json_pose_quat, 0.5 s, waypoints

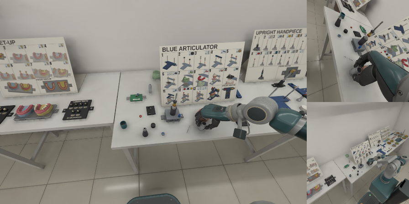R 389 -262 35, 4 4 -100, 70 72 5, 18, tips 14 29 124, 24 62 125, 6 62 125, -10 43 55, -22 42 51. Base. Head -6 49. Camera 129 -12 517, 66 -6 -75, -10 -100 0
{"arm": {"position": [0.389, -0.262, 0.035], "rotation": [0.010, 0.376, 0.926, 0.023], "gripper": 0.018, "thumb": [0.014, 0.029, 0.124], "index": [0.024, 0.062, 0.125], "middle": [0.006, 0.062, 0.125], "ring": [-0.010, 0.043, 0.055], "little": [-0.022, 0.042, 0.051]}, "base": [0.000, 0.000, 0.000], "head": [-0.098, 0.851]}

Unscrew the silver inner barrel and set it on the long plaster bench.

{"arm": {"position": [0.389, -0.263, 0.034], "rotation": [0.011, 0.369, 0.929, 0.022], "gripper": 0.028, "thumb": [0.014, 0.025, 0.124], "index": [0.024, 0.067, 0.125], "middle": [0.006, 0.068, 0.125], "ring": [-0.011, 0.043, 0.055], "little": [-0.022, 0.042, 0.050]}}
